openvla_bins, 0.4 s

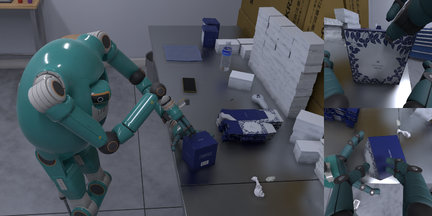R 122 105 1656, 59 75 29, 21 20 -96, 36, tips 0 -27 146, 12 26 147, -12 26 146. L 147 167 1696, 47 50 -73, -88 22 -42, 126, tips 0 102 126, 12 -102 129, -12 -102 129. Base. Camera 1894, 4 -83 -55

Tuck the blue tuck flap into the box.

128 117 121 128 128 128 99 128 125 128 128 131 128 128 132 128 110 83 150 149 123 136 255 128 128 128 128 128 128 128 128 128 128 128 128
